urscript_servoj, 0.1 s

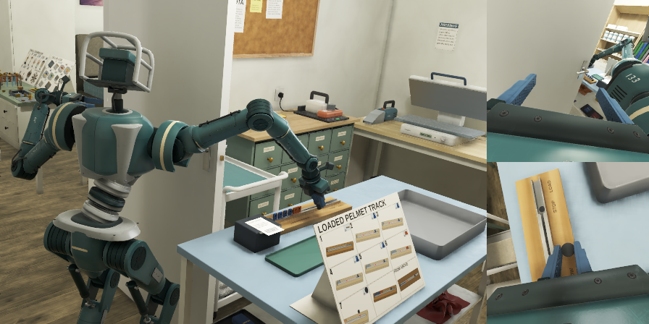R joints -6 122 -45 89 -38 19 -7, 364 -683 79, 44 -24 -87, -48 -88 0, 22. L joints 1 44 54 133 -46 83 -21, 273 268 337, 36 -93 -7, -93 -36 3, 110. Torso joints 320. Base. Camera -1401 -961 796, 90 31 -31, 35 -93 8
servoj([-0.1089, 2.1359, -0.7873, 1.5528, -0.6691, 0.3290, -0.1250]) # right
rq_move(203) # right
servoj([0.0090, 0.7624, 0.9470, 2.3192, -0.8059, 1.4449, -0.3590]) # left
rq_move(0) # left
set_torso([0.320])
set_base([0.000, 0.000, 0.0000])

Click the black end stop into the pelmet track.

servoj([-0.3772, 2.1343, -0.5313, 1.4174, -0.6307, 0.3627, -0.0833]) # right
rq_move(255) # right
set_base([0.000, 0.000, 0.0003])
